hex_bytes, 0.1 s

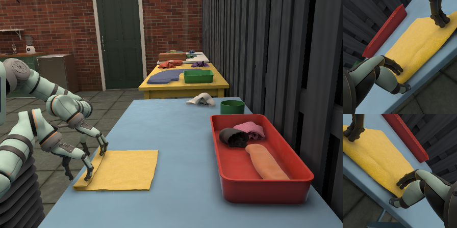R -291 402 730, 4 100 -1, 100 -4 -5, 36, tips 12 15 104, 18 64 105, 4 64 105. L -290 402 899, 4 100 0, -100 4 5, 36, tips 12 -15 104, 18 -64 105, 4 -64 105. Base. Camera 425, -1 29 96, 100 4 0

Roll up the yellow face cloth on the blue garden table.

8047D081A7D180C8018CA8008008008008008008008008008028198148277FE8008D2800800800800800800800800800800800800
